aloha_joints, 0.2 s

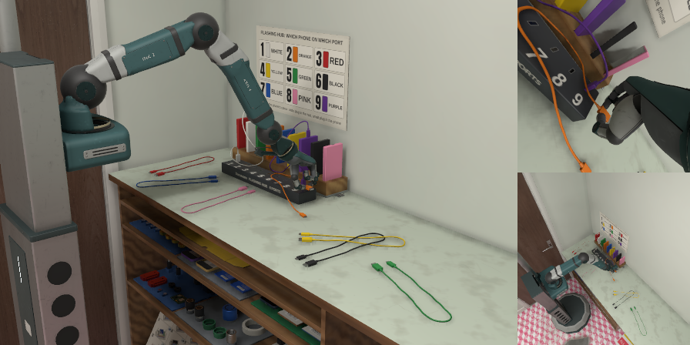R joints 15 62 91 -15 -21, 679 -169 53, 6 -24 -97, 100 2 5, 5, tips 18 33 107, 18 60 108, 6 45 63. Torso joints 741. Base. Camera -550 -1573 732, 56 76 -32, 80 -60 -1
[0.270, 1.084, 1.583, -0.260, -0.367, 0.05, 0.018, 0.033, 0.107, 0.018, 0.060, 0.108, 0.006, 0.045, 0.063, 0.741, 0.000, 0.000, 0.000]

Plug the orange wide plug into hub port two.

[0.270, 1.109, 1.566, -0.267, -0.367, 0.00, 0.019, 0.037, 0.104, 0.019, 0.055, 0.105, 0.006, 0.045, 0.063, 0.741, 0.000, 0.000, 0.000]
